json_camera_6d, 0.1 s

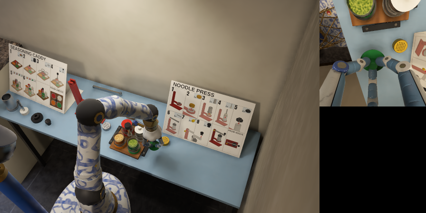R -28 180 1520, 6 61 79, 88 -41 25, 13, tips 0 -14 146, 13 8 146, -13 7 146. Base. Camera 2195, -5 -61 -79
{"arm": {"position": [-0.028, 0.180, 1.520], "rotation": [-0.479, -0.680, 0.555, 0.876, -0.411, 0.252], "gripper": 0.013, "thumb": [0.000, -0.014, 0.146], "index": [0.013, 0.008, 0.146], "middle": [-0.013, 0.007, 0.146]}, "base": [0.000, 0.000, 0.000]}

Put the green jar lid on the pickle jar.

{"arm": {"position": [-0.051, 0.176, 1.520], "rotation": [-0.708, -0.536, 0.460, 0.704, -0.587, 0.400], "gripper": 0.000, "thumb": [0.000, -0.007, 0.143], "index": [0.004, 0.003, 0.142], "middle": [-0.004, 0.003, 0.141]}, "base": [0.000, 0.000, 0.000]}
